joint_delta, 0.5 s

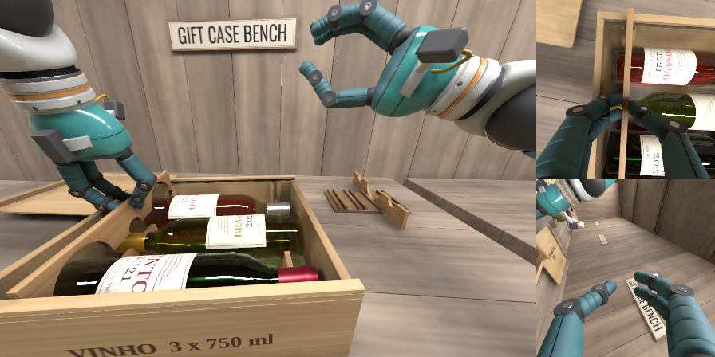R joints 35 38 -19 111 -53 25 120, 486 -36 329, 35 88 32, 0 -34 94, 23, tips 0 -21 145, 12 20 147, -12 19 147. L joints 121 72 -125 127 -106 52 1, 433 244 124, 33 5 -94, 15 -99 0, 2, tips 0 10 145, 12 -10 146, -12 -10 146. Torso joints 480. Base. Head 5 21. Camera 200 7 255, 93 7 -35, 8 -100 0

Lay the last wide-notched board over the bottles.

R500499500498500501499499t500500500i500500500m500500500 L478411489468481544572498t500484492i500513495m500514493 B500500500 E501500
